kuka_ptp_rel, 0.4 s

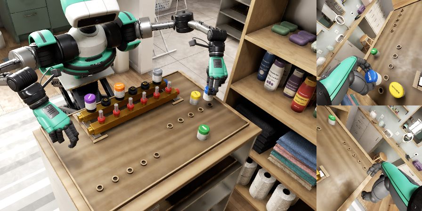R joints 125 71 -84 94 96 -76 5, 581 -330 1022, 0 1 -100, 94 35 0, 55, tips 14 12 124, 24 81 125, 6 81 125, -10 40 66, -22 39 60. L joints 126 61 -94 84 105 -68 -10, 626 291 990, 1 0 -100, -83 55 -1, 35, tips 15 -22 124, 23 -72 125, 5 -72 125, -10 -42 57, -22 -42 51. Torso joints 132. Base. Camera 1216 -487 1707, -57 49 -66, 60 80 6

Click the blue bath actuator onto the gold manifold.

R: PTP_REL {A1 -0.75, A2 -0.01, A3 0.83, A4 0.06, A5 -0.25, A6 -0.16, A7 0.05}
R: GRIP(54.6)
L: PTP_REL {A1 5.75, A2 4.33, A3 2.52, A4 15.61, A5 1.25, A6 -4.35, A7 8.90}
L: GRIP(20.0)
L: SET_ring({ring_x -0.1, ring_y -1.1, ring_z -0.9})
